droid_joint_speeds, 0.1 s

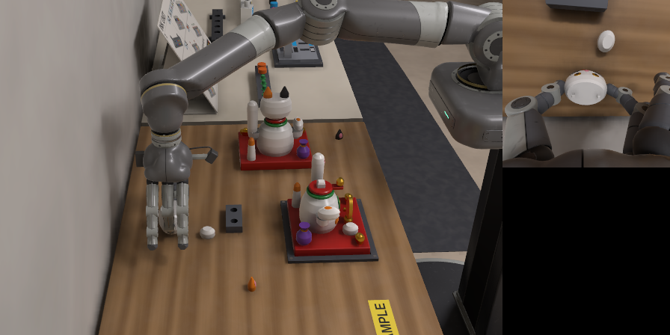R joints 8 81 64 51 -89 88 -78, 773 208 40, 1 5 -100, 0 100 5, 68, tips 0 -48 174, 30 118 162, 0 43 174, -30 118 163. Torso joints 762. Base. Camera 647 1365 904, -3 -84 -54, -100 4 0

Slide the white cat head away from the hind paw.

[0.02, -0.11, 0.00, 0.05, 0.04, 0.07, -0.02, 0.65, 0.000, 0.000, 0.000, 0.000, -0.022, 0.018, 0.000, 0.000, 0.000, 0.000, -0.033, 0.025, 0.000, 0.000, 0.000, 0.00]
